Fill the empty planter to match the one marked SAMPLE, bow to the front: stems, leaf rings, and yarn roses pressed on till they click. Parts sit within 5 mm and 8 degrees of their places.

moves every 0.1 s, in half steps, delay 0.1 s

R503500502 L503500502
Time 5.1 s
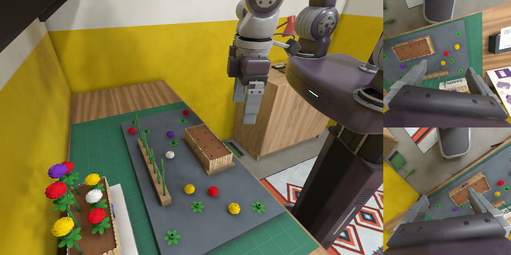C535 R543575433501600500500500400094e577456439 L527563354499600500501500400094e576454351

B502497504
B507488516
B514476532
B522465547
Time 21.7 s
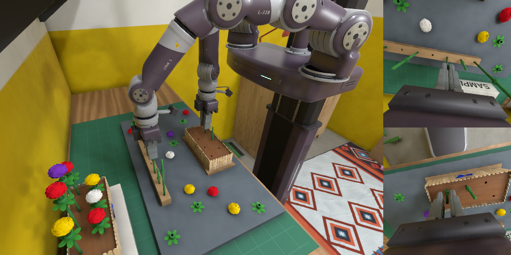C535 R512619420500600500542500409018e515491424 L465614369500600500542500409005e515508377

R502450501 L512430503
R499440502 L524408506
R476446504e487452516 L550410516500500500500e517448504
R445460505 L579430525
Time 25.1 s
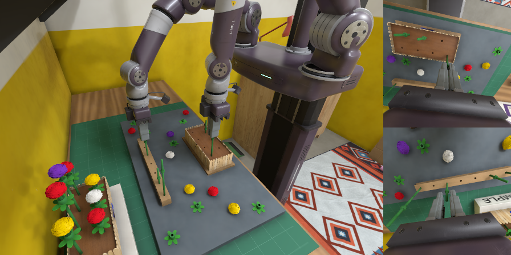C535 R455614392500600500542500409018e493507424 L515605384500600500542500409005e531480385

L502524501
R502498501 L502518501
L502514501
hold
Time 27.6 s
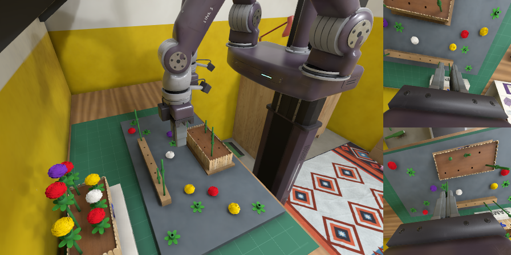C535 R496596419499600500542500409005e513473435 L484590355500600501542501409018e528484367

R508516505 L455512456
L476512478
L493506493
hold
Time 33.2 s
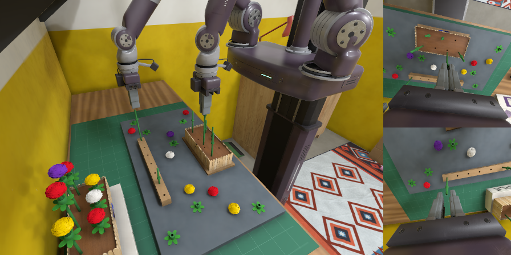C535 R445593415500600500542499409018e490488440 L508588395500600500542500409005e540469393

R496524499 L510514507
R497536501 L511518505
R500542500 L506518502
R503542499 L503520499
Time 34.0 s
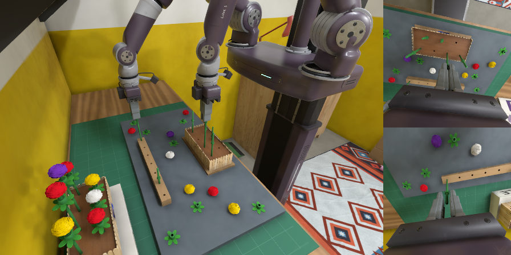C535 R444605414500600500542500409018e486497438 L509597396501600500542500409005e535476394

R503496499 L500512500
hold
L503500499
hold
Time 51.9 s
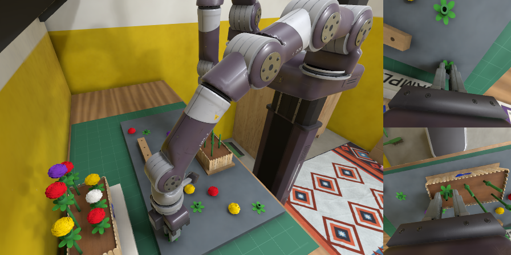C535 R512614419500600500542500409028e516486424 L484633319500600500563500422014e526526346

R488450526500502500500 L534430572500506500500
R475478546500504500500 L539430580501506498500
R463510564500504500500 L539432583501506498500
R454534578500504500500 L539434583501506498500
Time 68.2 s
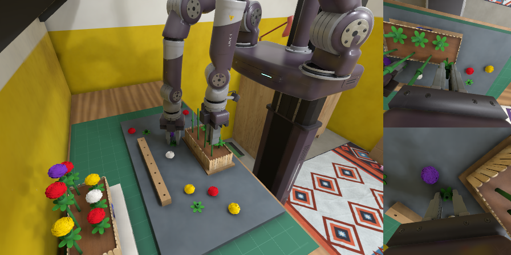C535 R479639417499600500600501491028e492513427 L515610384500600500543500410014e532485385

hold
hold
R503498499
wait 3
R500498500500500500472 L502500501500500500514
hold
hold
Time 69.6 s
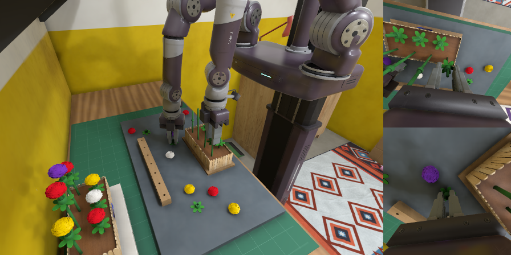C535 R478636417499600500599501487014e493509428 L515607384500600500543500409028e534481385

R506432502501534498500 L498434484
R506430502499536497500 L489454462
R506430502499538497500 L480482435500498500500
R507430500501538498500 L472506415
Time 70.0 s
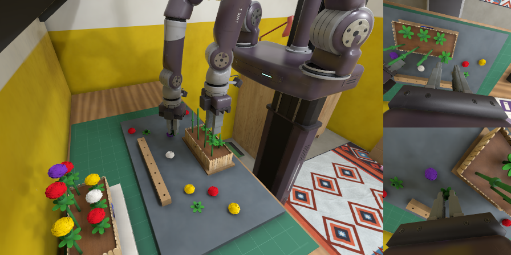C535 R479622417500600500593500464014e496496430 L513596379500600500543500410028e539474380

R512430500501538498500 L470522407498498499500
R515432503500538500500 L473532406498498499500
R523436505500540500500 L475540410
R529438507501540498500 L476548415499498502500
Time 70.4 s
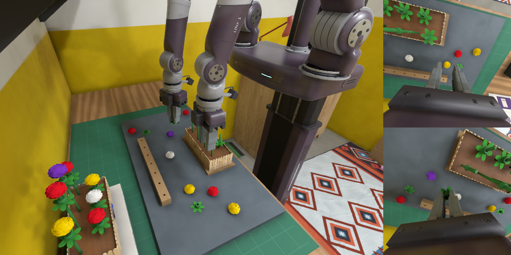C535 R482607417499600500579500439014e502483433 L507601359501600501544501410028e535482367

R536442507499538497500 L476560423497496501500
R543448507499538497500 L478572431
R547458509501536498500 L484582447497498501500
R543470507501536498500 L489588462498498503500
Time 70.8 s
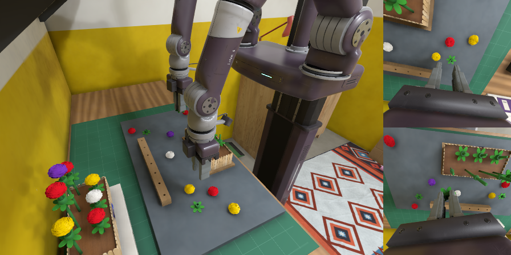C535 R489596418500600500559500420014e510473436 L502614344501600501546500411028e530497357

R534486506499530497500 L495582478498498503500
R521500504499522497500 L498564492
R509506504500514500500 L498538499
hold
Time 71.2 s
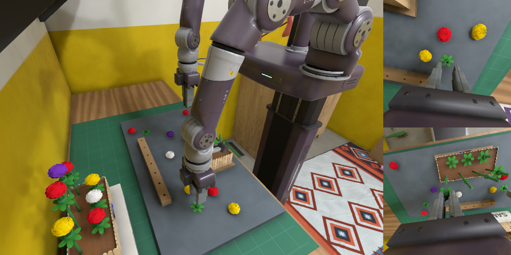C535 R495594419501600500543500410014e512471436 L501630340500600501547500412028e527510354

L502502501
hold
hold
R509508504 L503514502500496500500
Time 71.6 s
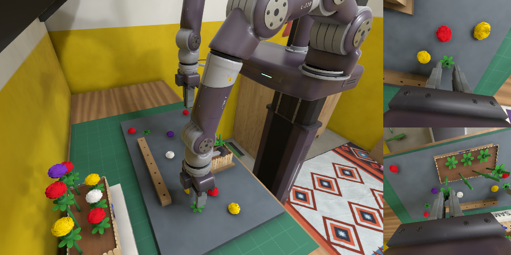C535 R495594419500600500541500409014e512471436 L501631340500600500547500412028e527510354

R519516508 L503530502
R519518508 L502538501
R513514506 L502534501
R508516505 L502520501
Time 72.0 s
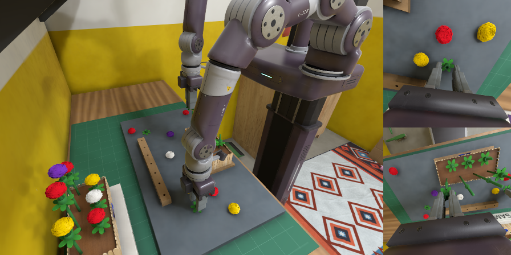C535 R498597420500600500542500409014e512473435 L501637339500600500548500412028e526517353

R505518503
R502518501
R502520501
R502526501
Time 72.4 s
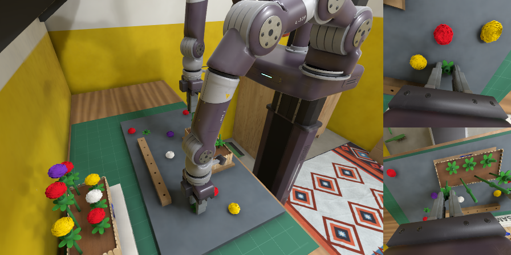C535 R498601420500600500542500409014e511477433 L501639340500600500548500412028e526518353

R502532501
R501532503
R501526503
R502518501
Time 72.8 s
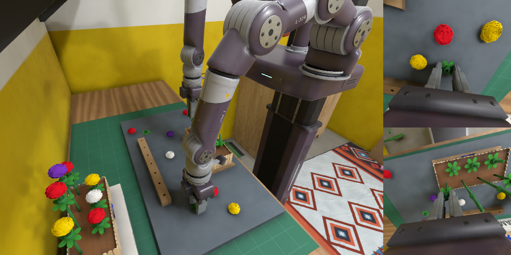C535 R498608421500600500542500409014e508482430 L501639339500600500548500412028e526518353

R502512501
R502506501
hold
hold
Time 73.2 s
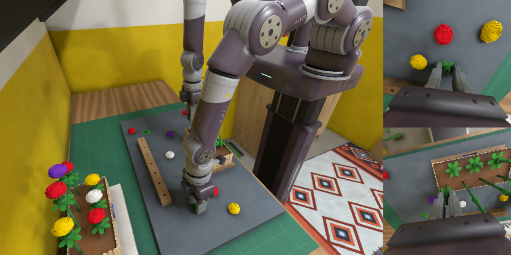C535 R498610420500600500542500409014e507484429 L501639340500600500548500412028e526518353

R501500503500500500514 L501498503500498500472
hold
hold
L502498501
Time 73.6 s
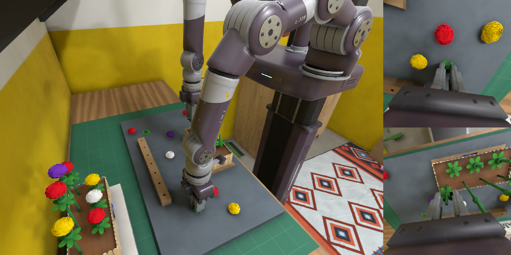C535 R498611421500600500542500409028e507484429 L501639340500600500549500413014e526518353

R502488501 L502486501
R502472501 L503466502
R502450501 L503440514500502500500
R502432504 L504414531
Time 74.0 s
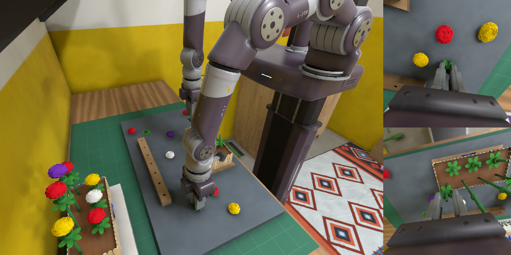C535 R498605420500600500542500409028e509479432 L501632340499600500549500413014e527511354

R488438507 L506402549498504499500
R465466513500502500500 L508404565
R441502521500504500500 L506414578501502498500
R422530525500504500500 L505420584502502497500
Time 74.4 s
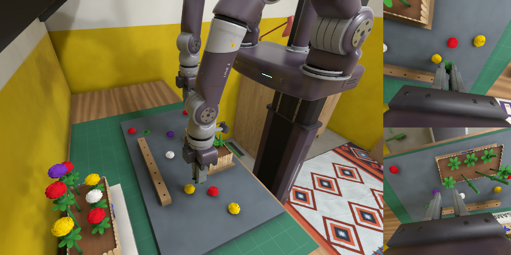C535 R492598423500600500540500408028e508474437 L502613353499600499547499412014e530492364

R412546529500504500500 L509424589502504497500
R412554529 L511428593
R417558529501504503500 L512430596503502499500
R419560529 L512430596503502499500
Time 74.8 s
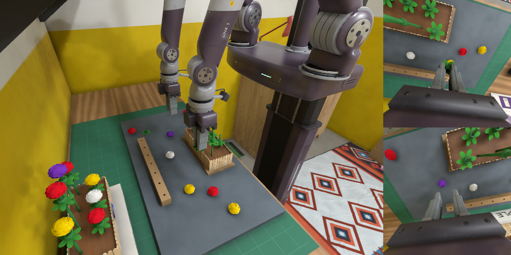C535 R474609428501600500538499407028e495486441 L503598371499600499545499411014e535478378

R419560529501504503500 L512432596501504498500
R418560528 L510436595
R418560528 L509452582501502498500
R419560526501502503500 L507474559
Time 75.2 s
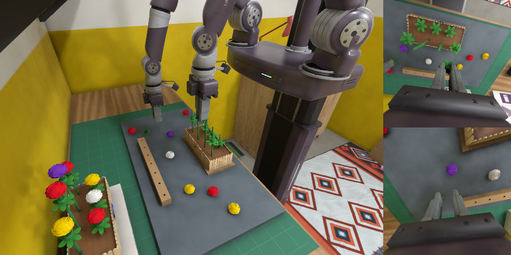C535 R457622434501600500536499407028e484501445 L505585390500600499544499410014e542468390

R431552522501504503500 L505490537503502499500
R450538515
R468522508
hold
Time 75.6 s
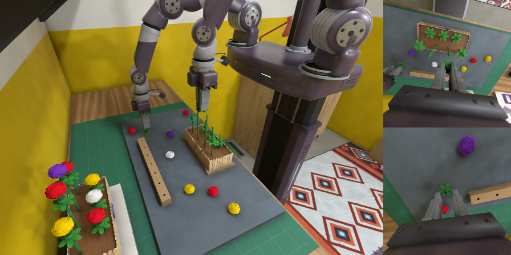C535 R445631437501600500535499406028e479513449 L505584395500600500543500410014e543468392

R499500502
hold
hold
R503514499 L514508504
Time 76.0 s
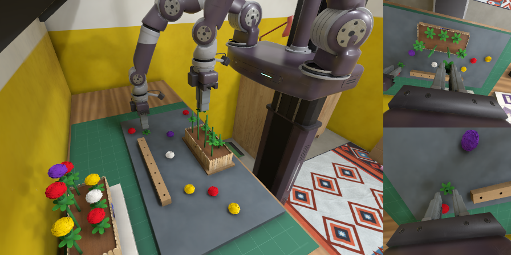C535 R445631437501600500535500406028e478513449 L506584395500600500543500410014e543468392

R503530499501502503500 L525516509
R503536499 L525516509
R503532499 L518512505
R503520499 L511514502
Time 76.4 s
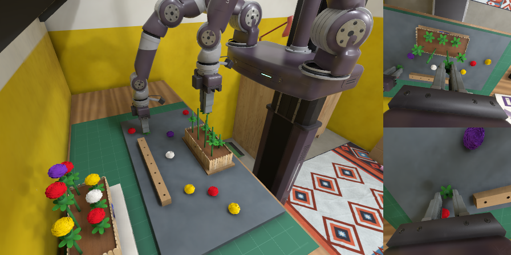C535 R445638437500600500534500406028e478520448 L510587397500600500543500410014e543469393

L507518500
L503520499
L503522499
L500526500
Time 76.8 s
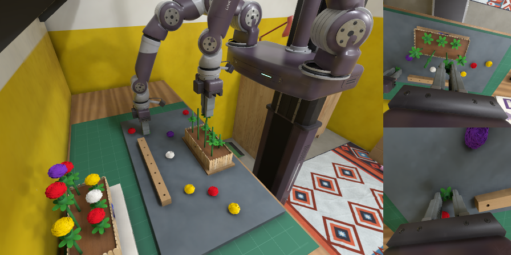C535 R445639437499600500534500406028e478521448 L510592397500600500543500410014e541472394

L498530499
L497530501
L498528499
L498520499
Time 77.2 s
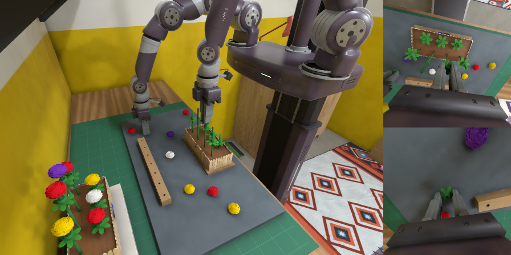C535 R445639437499600500534500406028e478520448 L509598397500600500543500410014e536477394

L501512498
hold
hold
hold
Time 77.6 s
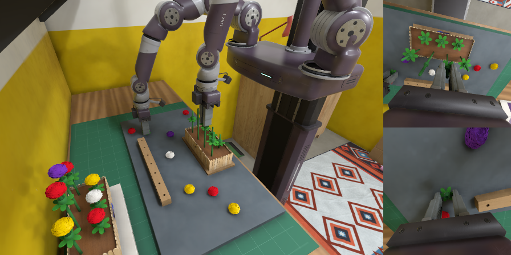C535 R445639437499600500534500406028e478520448 L509600396500600500543500410014e536478394

R502498501500500500472 L503500499500500500529
hold
hold
R503500499
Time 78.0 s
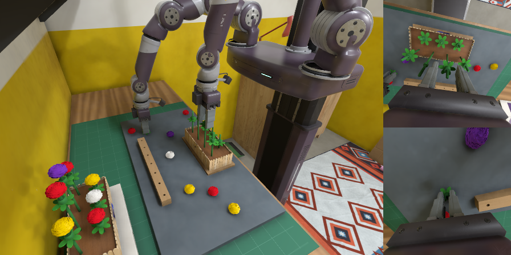C535 R445639438500600500534500406014e478520449 L509600396500600500543500410043e536478394

R504492498 L502490501
R505478496 L502472501
R515458491500498500500 L501450498
R539442480 L503430495
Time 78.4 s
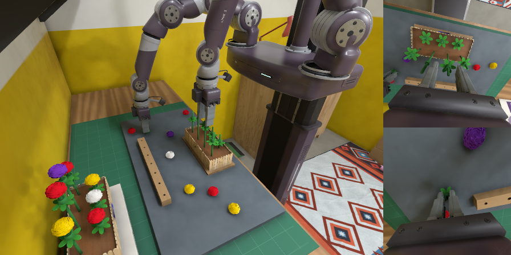C535 R446635437499600500534500406014e479516448 L509595397500600500543500410043e538474394

R557430471500498500500 L499432480
R572426463500496500500 L488456452
R576426461 L477486425
R575428458499496497500 L469512408
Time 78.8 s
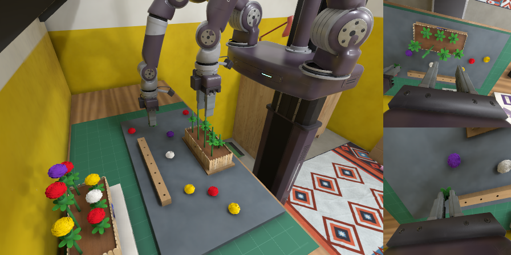C535 R459620430498600500536501407014e486499443 L506585388500600500543500410043e542469388

R575428458501496496500 L468530403
R579428459 L471544405
R579428459499496497500 L474554412
R581428460 L476568420
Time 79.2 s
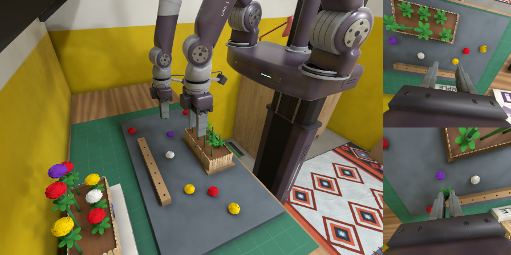C535 R474605421499600500538500408014e498484437 L499594368501600501543500410043e535477376

R581430460499496497500 L479582434
R578432460 L483594449499502502500
R578434460 L489600462
R578436460499496497500 L492604476
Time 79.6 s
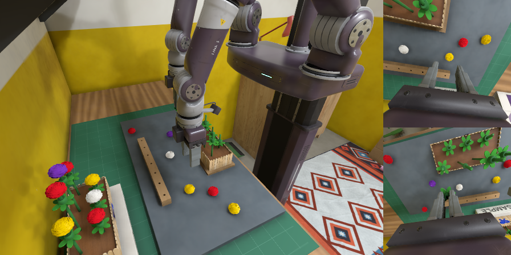C535 R490591413499600500540500408014e513471435 L495613357501600501542500409043e527494367

R569448464 L497594486
R552470474 L501572496
R532490487499498497500 L502546501
R515498495 L501522503
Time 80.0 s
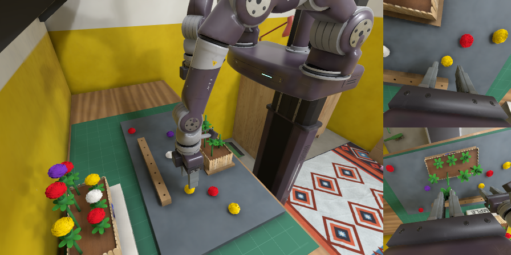C535 R501584407499600500542500409014e522466435 L495628355501600500542500409043e523508364

hold
hold
hold
hold
R508508503 L503508499
